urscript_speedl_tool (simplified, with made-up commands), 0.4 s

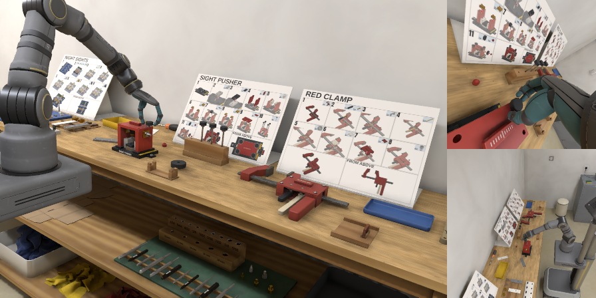R -237 307 1306, 0 100 -1, 99 0 -11, 31, tips 13 18 105, 20 61 105, 5 61 105. Base. Camera 422, 2 28 96, 100 -7 0

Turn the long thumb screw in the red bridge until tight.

speedl(in_tool([0.001, 0.000, -0.008, 0.01, 0.01, -0.22]), a=5)
rq_move(153)
set_thumb([0.000, 0.000, 0.000])
set_index([0.000, 0.000, 0.000])
set_middle([0.000, 0.000, 0.000])
set_base([0.000, 0.000, 0.000])
